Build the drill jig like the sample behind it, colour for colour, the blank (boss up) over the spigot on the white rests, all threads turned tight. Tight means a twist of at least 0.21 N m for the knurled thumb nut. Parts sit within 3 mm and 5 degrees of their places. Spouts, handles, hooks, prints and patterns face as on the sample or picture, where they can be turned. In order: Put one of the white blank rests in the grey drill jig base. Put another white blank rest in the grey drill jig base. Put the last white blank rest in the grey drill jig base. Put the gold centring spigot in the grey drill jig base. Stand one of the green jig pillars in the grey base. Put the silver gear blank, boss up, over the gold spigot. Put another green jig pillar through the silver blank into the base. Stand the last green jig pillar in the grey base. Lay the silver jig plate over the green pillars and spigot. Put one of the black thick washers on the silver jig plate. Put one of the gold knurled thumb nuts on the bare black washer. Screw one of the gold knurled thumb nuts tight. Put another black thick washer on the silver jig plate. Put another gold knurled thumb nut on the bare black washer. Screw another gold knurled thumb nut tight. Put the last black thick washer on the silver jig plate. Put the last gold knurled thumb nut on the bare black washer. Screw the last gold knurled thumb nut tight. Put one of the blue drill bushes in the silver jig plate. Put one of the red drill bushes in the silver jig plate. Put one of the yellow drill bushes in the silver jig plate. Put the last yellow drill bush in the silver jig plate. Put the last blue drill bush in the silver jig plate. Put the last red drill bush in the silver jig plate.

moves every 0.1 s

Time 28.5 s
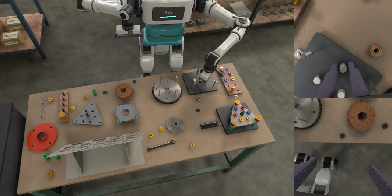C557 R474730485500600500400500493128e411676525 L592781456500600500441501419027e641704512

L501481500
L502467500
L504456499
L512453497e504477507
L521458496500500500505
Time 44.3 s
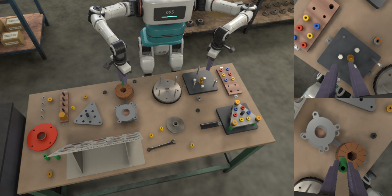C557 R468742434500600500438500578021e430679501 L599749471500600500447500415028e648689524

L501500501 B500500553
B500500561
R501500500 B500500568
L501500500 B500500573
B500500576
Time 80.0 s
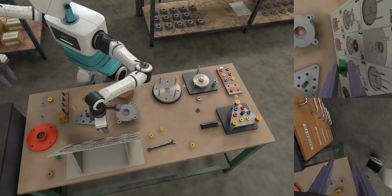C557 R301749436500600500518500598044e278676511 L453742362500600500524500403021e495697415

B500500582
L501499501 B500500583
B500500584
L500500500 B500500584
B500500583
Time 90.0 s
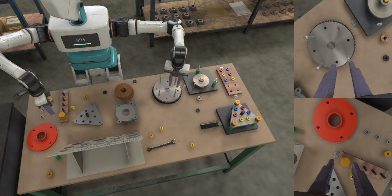C557 R365749393500600500458500591044e305676438 L537749431500600500596500472032e540702503

B500500425
B500500422
B500500419
L500500499 B500500418
B500500417
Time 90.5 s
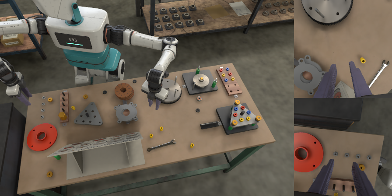C557 R330749410500600500487500599044e286676470 L506749395500600500583500445032e529702463

B500500416
B500500416
B500500417
B500500418
B500500419
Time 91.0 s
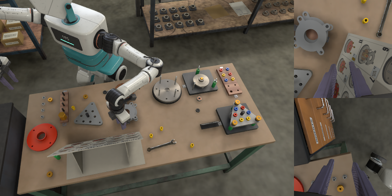C557 R300749437500600500519500598044e277676509 L462749368500600500562500421032e506702425

B500500421
B500500424
B500500428
B500500431
B500500435
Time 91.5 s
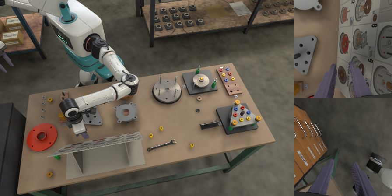C557 R282749469500600500546500589044e280676544 L417749357500600500537500407032e475702399

B500500440
L501500500 B500500445
B500500449
B500500455
B500500461
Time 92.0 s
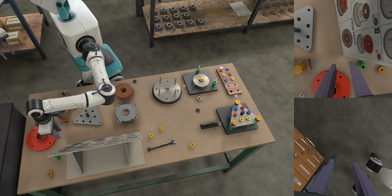C557 R274749495500600500563500578044e288676569 L384749357500600500517500401032e450702387

R500500499 L501500500 B500500467
B500500473
B500500480
B500500487
R500500499 L501500500 B500500494
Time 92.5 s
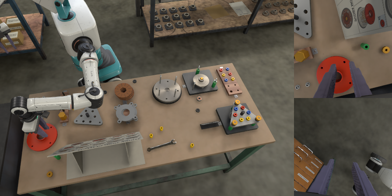C557 R273749507500600500570500571044e294676579 L369749359500600500508500400032e438702383

hold
hold
hold
hold
L502502494
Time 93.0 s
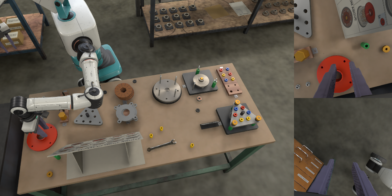C557 R273749507500600500570500571044e294676579 L369749359500600500507500400032e438702383

L505504486
L509506476500500498500
L512509467500500496500
L513515464501500492500
L512522465501500489500
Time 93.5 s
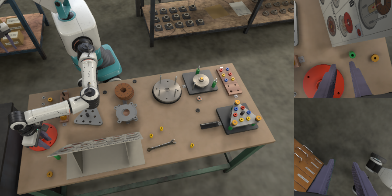C557 R273749507500600500570500571044e294676579 L375755344509600502508501400032e434702382

L509529474500500491500
L506532484
L503526492499500499500
L501517497
L499508500
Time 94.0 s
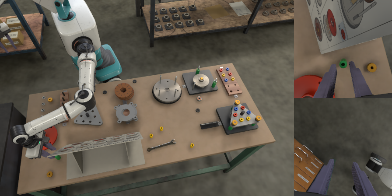C557 R273749507500600500570500571044e294676579 L378768337515599502508500400032e428704381

hold
L500500500
hold
L500501500
L501507500
L502514500
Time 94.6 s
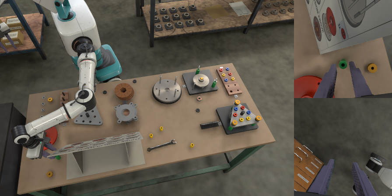C557 R273749507500600500570500571044e294676579 L378770337515599501508500400032e429704381

L501518500
L500519500
L500517500
L500513500
L500508500
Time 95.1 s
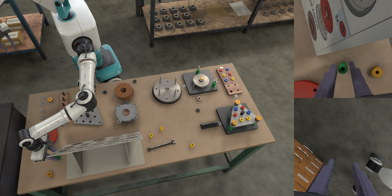C557 R273749507500600500570500571044e294676579 L378779337515599501508500400032e429706381

hold
hold
L500499500500500500468
hold
hold
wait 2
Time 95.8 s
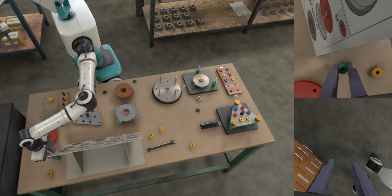C557 R273749507500600500570500571044e294676579 L378779337515599501508500400021e429706381

hold
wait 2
L500492500
L500482500
L500468500
L500457500
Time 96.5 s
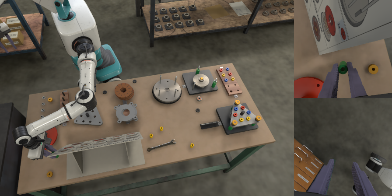C557 R273749507500600500570500571044e294676579 L378769337514599501508500400021e429705381

L501450502500500499500e498488501
L502449506e498485501
L505452513
L508458519
L510473523e513495503
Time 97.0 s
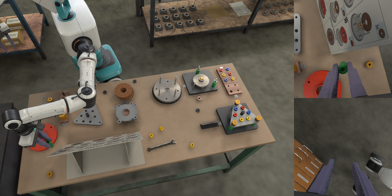C557 R273749507500600500570500571044e294676579 L380744344515599501508499400021e431699381

L510487524e518494505
L510495524e520494506
L508498521e516496505
L506499517e513500504
L503500509e506500502
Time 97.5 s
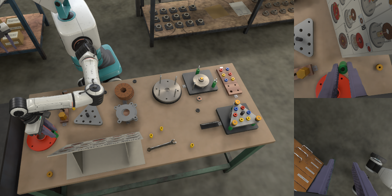C557 R273749507500600500570500571044e294676579 L385741355515599501508500400021e439697384

Le502499501
hold
hold
B500500501
B500500505
B500500512
